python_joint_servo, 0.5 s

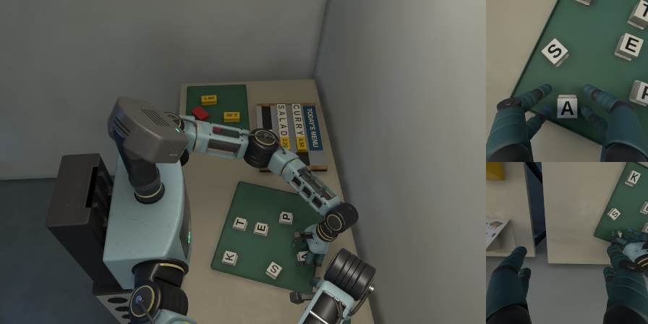R joints 121 60 -96 106 111 -106 -42, 427 -263 302, 0 0 -100, 0 100 0, 112, tips 19 -66 131, 19 66 131, -19 66 131, -19 -66 131. L joints 74 3 -82 60 92 -98 -28, 446 -20 50, -38 -3 -93, -8 100 0, 43, tips 19 30 131, 19 -30 131, -19 -30 131, -19 30 131. Torso joints 682. Base. Camera 225 -491 1162, 5 60 -80, 100 -8 0
right.servo_j([2.109, 1.047, -1.670, 1.847, 1.935, -1.848, -0.733])
right.gripper.move(0.112)
right.move_thumb(0.019, -0.066, 0.131)
right.move_index(0.019, 0.066, 0.131)
right.move_middle(-0.019, 0.066, 0.131)
right.move_ring(-0.019, -0.066, 0.131)
left.servo_j([1.284, 0.057, -1.434, 1.050, 1.601, -1.719, -0.495])
left.gripper.move(0.043)
left.move_thumb(0.019, 0.030, 0.131)
left.move_index(0.019, -0.030, 0.131)
left.move_middle(-0.019, -0.030, 0.131)
left.move_ring(-0.019, 0.030, 0.131)
torso.move(0.682)
base.move(0.000, 0.000, 0.000)

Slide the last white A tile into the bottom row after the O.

right.servo_j([2.109, 1.047, -1.669, 1.847, 1.935, -1.849, -0.733])
left.servo_j([1.272, 0.049, -1.474, 1.021, 1.606, -1.676, -0.519])
left.gripper.move(0.044)
left.move_thumb(0.019, 0.029, 0.130)
left.move_ring(-0.019, 0.031, 0.131)
